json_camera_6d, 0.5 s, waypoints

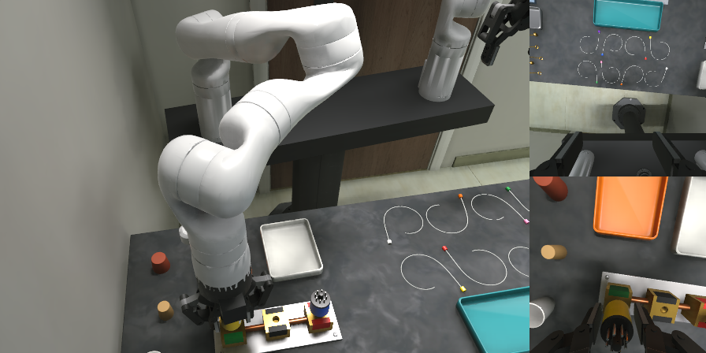R -53 217 659, 2 71 71, 95 -23 20, 43. L 423 -210 720, 2 71 71, -97 19 -16, 85. Camera 691, -2 -71 -71
{"right": {"position": [-0.053, 0.217, 0.659], "rotation": [-0.304, -0.671, 0.677, 0.953, -0.229, 0.200], "gripper": 0.043}, "left": {"position": [0.423, -0.210, 0.720], "rotation": [0.249, 0.680, -0.689, -0.968, 0.192, -0.160], "gripper": 0.085}}

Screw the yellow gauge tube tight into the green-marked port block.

{"right": {"position": [-0.053, 0.217, 0.659], "rotation": [-0.745, -0.458, 0.484, 0.666, -0.539, 0.516], "gripper": 0.043}, "left": {"position": [0.424, -0.210, 0.720], "rotation": [0.249, 0.680, -0.689, -0.968, 0.193, -0.160], "gripper": 0.085}}
